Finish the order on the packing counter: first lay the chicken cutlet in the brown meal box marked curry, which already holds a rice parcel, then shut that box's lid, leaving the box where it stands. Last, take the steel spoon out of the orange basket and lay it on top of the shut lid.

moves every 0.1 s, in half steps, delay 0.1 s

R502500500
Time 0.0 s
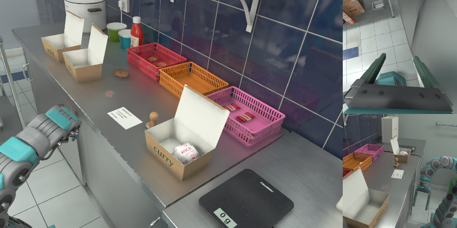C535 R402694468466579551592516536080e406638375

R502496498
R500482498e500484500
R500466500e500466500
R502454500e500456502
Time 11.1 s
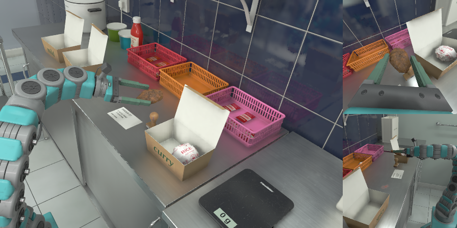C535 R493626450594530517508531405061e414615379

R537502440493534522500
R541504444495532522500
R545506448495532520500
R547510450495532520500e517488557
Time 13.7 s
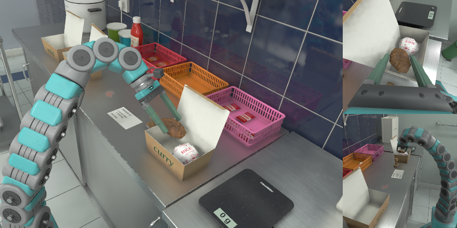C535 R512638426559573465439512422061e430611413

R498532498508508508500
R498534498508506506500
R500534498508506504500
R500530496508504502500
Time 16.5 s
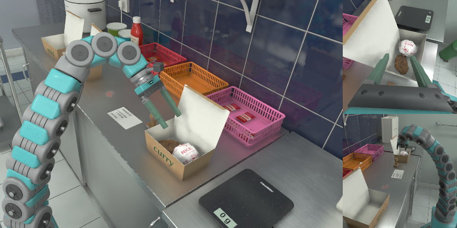C535 R511631426561570464441510420058e428610418

R500500496500500500497
hold
R500498498500500500497
R500498498
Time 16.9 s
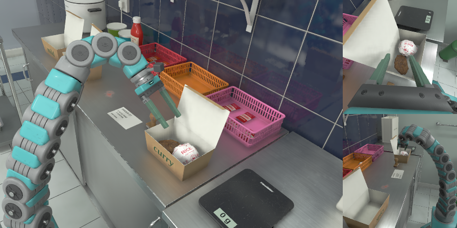C535 R511631426561570464441510420052e428610418

R500498498500500500497
hold
R500500496502500500497
hold
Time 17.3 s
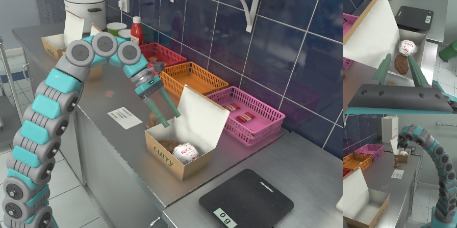C535 R512631426561570464441510420046e428610418

R498498496500500500497
hold
R500498498500500500497
hold
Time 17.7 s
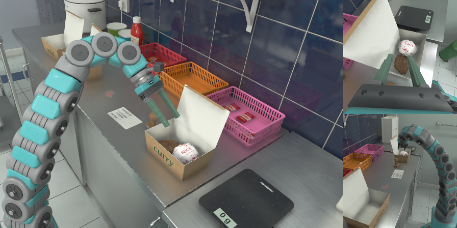C535 R511631426561570464441510420040e428610418

R500500498500500500497
hold
R500500496500500500497
R500498496
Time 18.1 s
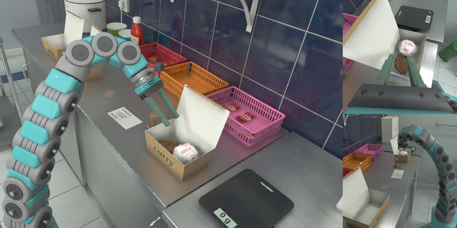C535 R511631426561570464441510420034e428610418

R500498496500500500497
hold
R500500498502502500497
hold
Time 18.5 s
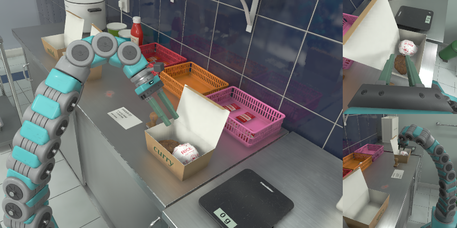C535 R511631426561570463440510420028e428610418

R500498498500500500497
hold
R500498496500500500497
hold
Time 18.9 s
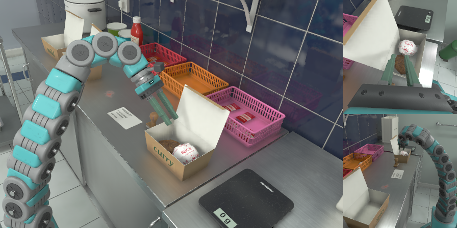C535 R511631426561570463440510420022e428610418

R500500496500500500497
hold
R498498498500500500497
hold
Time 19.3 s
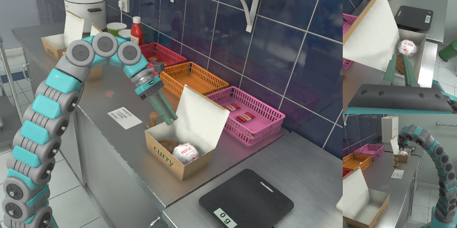C535 R511631426561570463440510420016e428610418

R500498498500500500497
hold
R500500496502500500497
hold
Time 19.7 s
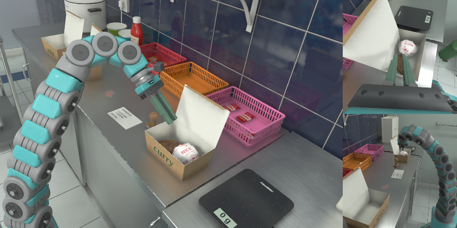C535 R511631426561570463440510420009e428610418

R500498496500500500497
hold
R494498500498496500495
R480494509496488500500
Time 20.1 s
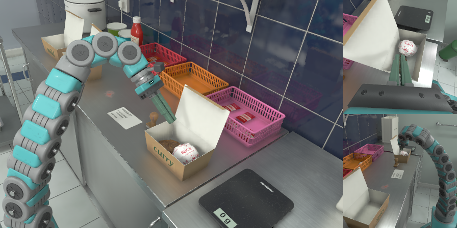C535 R511631426562570464442509419000e428610418

R463488518494480500500
R451484524490472498500
R448482529488470497500
R456482534490470498500
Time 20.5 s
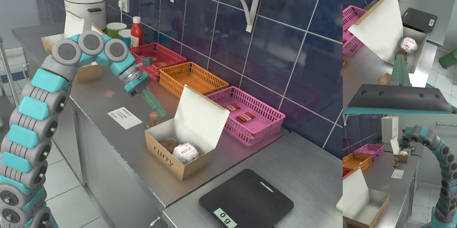C535 R500628433570566472460503408000e419608411

R476484543490470496500
R509480557493470490500
R537480568495472484500
R554482573497474482500
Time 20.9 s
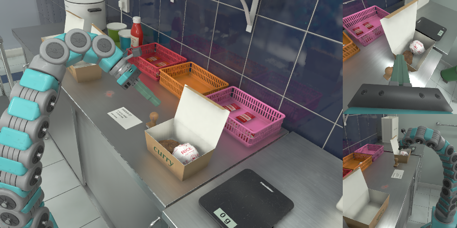C535 R502624444579559482478500402000e416608411

R565484569499476482500
R573488558499482484500
R580492540501490488500
R586496532500494490500
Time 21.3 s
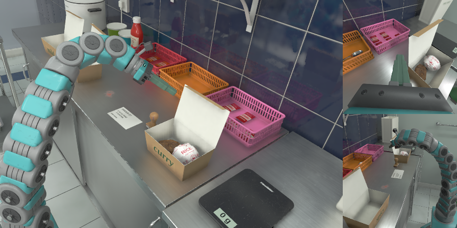C535 R517622457586551491490500400000e424611418

R583500522500498492500
R568500499
R547496476500500494500
R522498459
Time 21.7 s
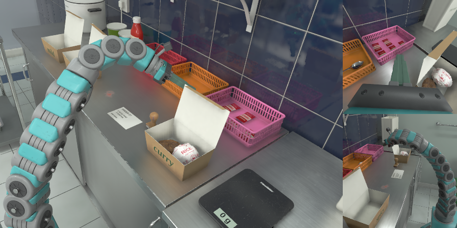C535 R532622458587548492491500400000e433614423

R500496454
R484486459502502498500
R472480467
R467480470
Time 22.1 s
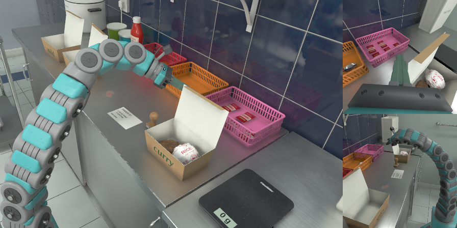C535 R529620450588546491490500401000e430612414

R468480468
R466482466500500502500
R464486466e470486468
R464492466500500504500e472488469
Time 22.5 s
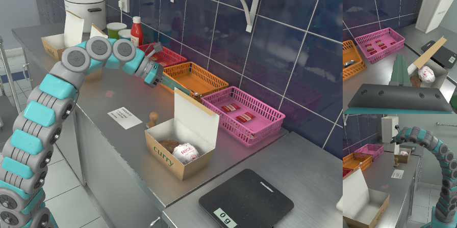C535 R521616443588546492490500400000e424609407

R464502466500500506500e478492467
R464506466502500508500
R464506466502500508500
R466512468502500508500
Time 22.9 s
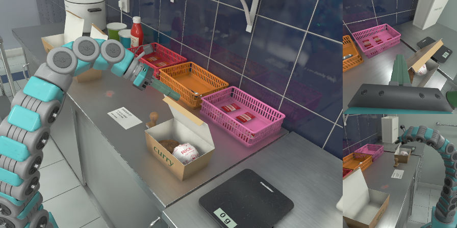C535 R513617436586550492491500400000e419608398

R468520468501502510500
R470524468499502512500
R469526470499500512500
R473530473501500510500
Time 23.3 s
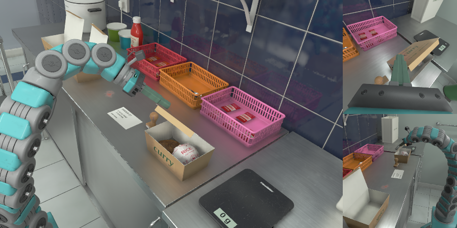C535 R506622430583556492490500400000e417607390

R475534473501500510500
R479538475501500512500
R483536479501500512500
R489534483500502510500
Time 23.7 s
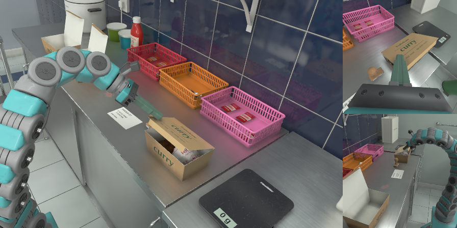C535 R501630425579561493491501400000e416609382

R493532488500502508500
R496528492
R496522496
R498512498
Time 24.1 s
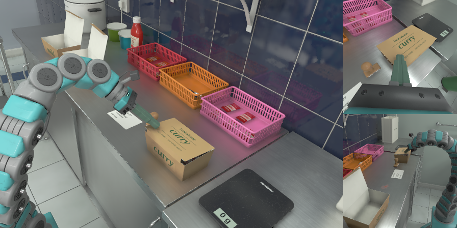C535 R500636424577564492490500400000e417610380

hold
hold
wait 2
R500502498
R500504498
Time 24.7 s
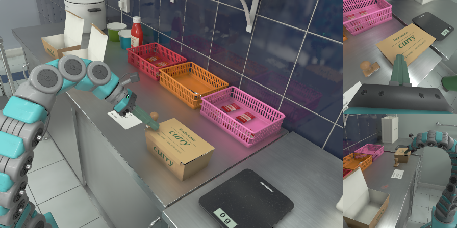C535 R500637424576564492490500401000e417610379

R500504498
R500504498
R502506500
R502506500
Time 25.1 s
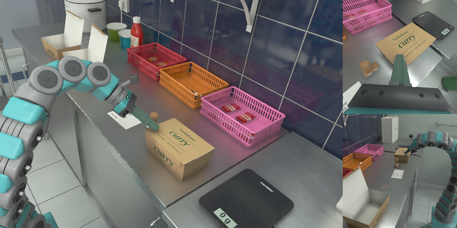C535 R499638423577564492490500401000e417611379

R500506500
R500506498
R500508500
R502500500500500500500
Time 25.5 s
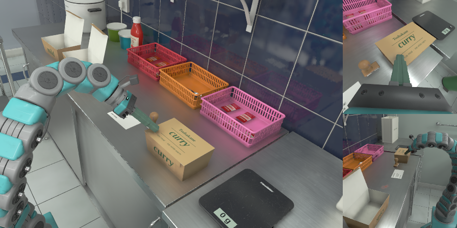C535 R499638423577563492490500401000e417611378

hold
hold
hold
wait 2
R502498504500498502528
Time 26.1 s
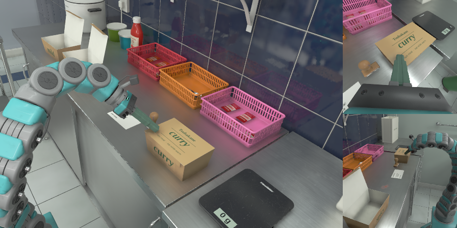C535 R500638423577564492490500401000e417611379

R505488526502498500500
R509476551504496498500
R511470569504496496500
R512470577504494494500
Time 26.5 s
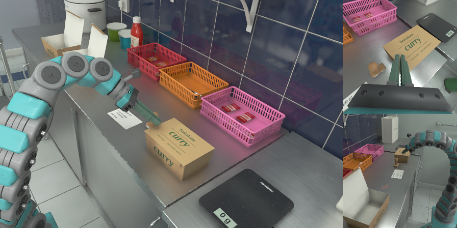C535 R501633435577563496493503400016e418609387

R516474587504490494500
R517480591506486494500
R519492601508480494500
R521500601510478495500
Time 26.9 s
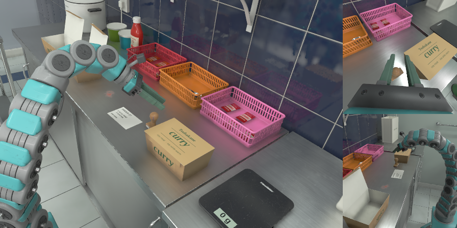C535 R505630453579561506502506400028e421609400

R521506603510476497500
R521506607512474497500
R521506605512474497500
R519504605512474497500
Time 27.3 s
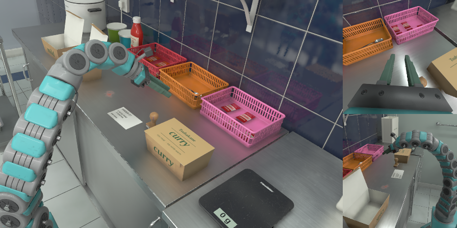C535 R510631476577559523519513403028e428612410

R517506605512474497500
R519506605512474497500
R519502603512476497500
R517506605512476497500
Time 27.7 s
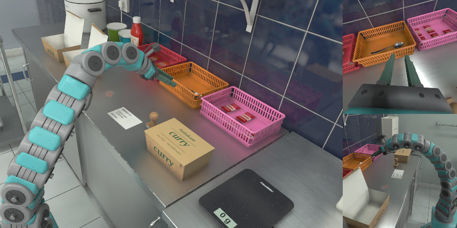C535 R514633499572557541536520409028e434616422

R517504605512476497500
R517502595512476497500
R514500581510480495500
R511498557508486496500
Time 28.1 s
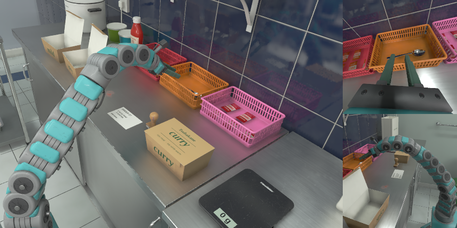C535 R517634519564553556551526418028e439624437

R506498532
hold
hold
R500498498502500498500
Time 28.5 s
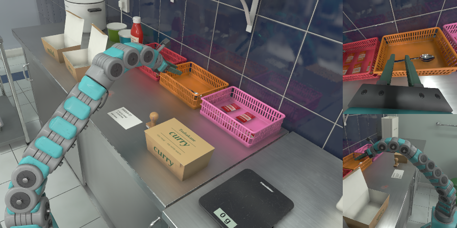C535 R518634524563551559553527420028e439626441

hold
hold
hold
hold
R498498496
